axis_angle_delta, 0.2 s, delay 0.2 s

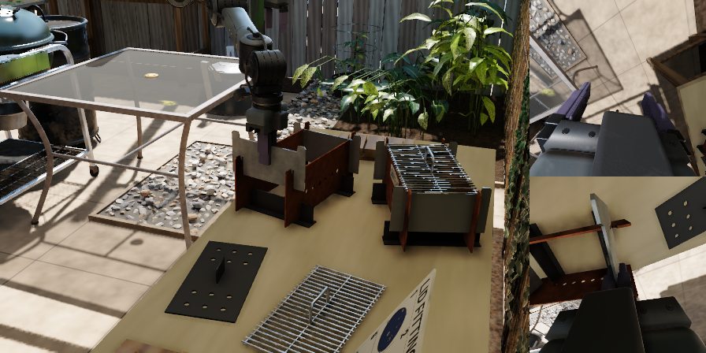R -83 -749 156, 0 0 -100, -90 -43 0, 7. L 450 111 277, 0 0 -100, 0 -100 0, 94. Base. Camera -711 -1831 661, 46 79 -40, 87 -50 0

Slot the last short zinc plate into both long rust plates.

right position: -0.1 -0.1 -4.2; rotation: -0.97 0.23 -0.08 0.2; gripper: 0.0
left position: 0.0 0.0 0.0
base: 0.0 0.0 0.0
